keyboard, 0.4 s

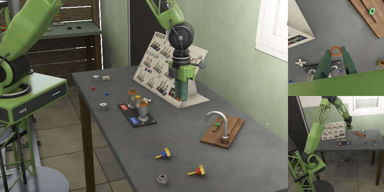R 141 538 1199, 3 100 -6, 45 -6 -89, 31. Base. Camera 616, 0 40 92, 100 0 0

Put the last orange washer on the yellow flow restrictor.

> a91 r8 w18 k1 e3 l1 x3
